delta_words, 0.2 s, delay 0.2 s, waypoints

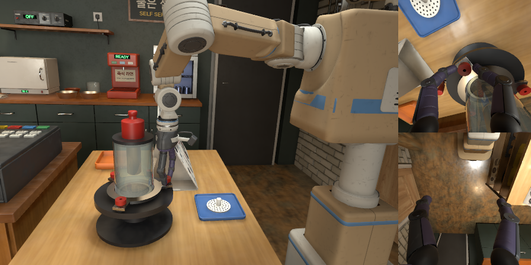R 588 6 1126, 0 100 0, -99 0 -13, 126, tips 0 -74 146, 0 74 147. L -81 343 711, 0 100 0, -22 0 -97, 30, tips 0 23 146, 0 -23 147. Base. Camera 480, 1 27 96, 100 -4 0

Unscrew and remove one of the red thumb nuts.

R right 0 tipaway 0 L left 4 near 1 cw 10 open 1t500501500i500500500 B500500500
